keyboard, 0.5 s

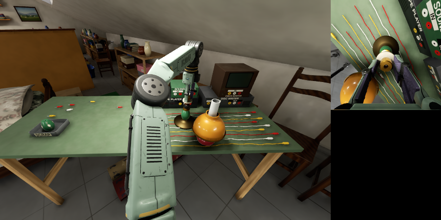R 128 344 615, 0 100 0, 49 0 87, 40. Base. Camera 1312, 0 58 82, 100 0 0

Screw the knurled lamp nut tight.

> q59
